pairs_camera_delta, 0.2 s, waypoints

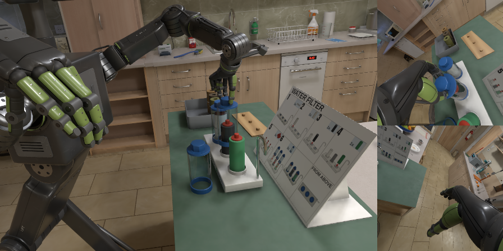R -166 4 341, 8 90 42, 98 1 -21, 96, tips 15 -12 123, 21 106 124, 4 106 125, -13 107 122, -28 104 102. L 136 -95 972, 9 91 41, 31 37 -87, 38, tips 15 -20 124, 23 -73 125, 5 -73 125, -10 -43 56, -22 -42 51. Base. Camera 595, -9 -90 -42

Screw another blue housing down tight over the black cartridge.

R: position x=+0 y=-1 z=+1 rotation rx=-0.1 ry=+0.0 rz=+0.0 | L: position x=+2 y=+19 z=+10 rotation rx=-0.2 ry=-3.2 rz=-1.4 grip=-15 thumb thumb_x=+1 thumb_y=-31 thumb_z=-9 index index_x=-1 index_y=+17 index_z=-4 middle middle_x=+0 middle_y=+15 middle_z=-5 ring ring_x=+0 ring_y=+0 ring_z=+0 little little_x=+0 little_y=+0 little_z=+0 | base forward=+0 left=+0 turn_left=+0.0
